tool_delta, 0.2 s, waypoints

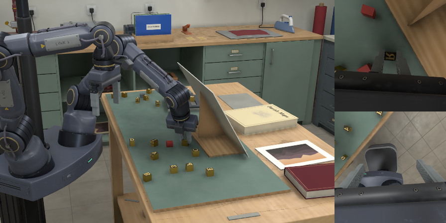R -189 460 1258, 0 100 0, -41 0 -91, 110. L 71 689 1505, 15 91 38, 93 0 -36, 23. Base. Camera 1587, 0 36 93, 100 0 0

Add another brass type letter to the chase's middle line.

R500500500500500500500 L502500495500500500477 B500500500
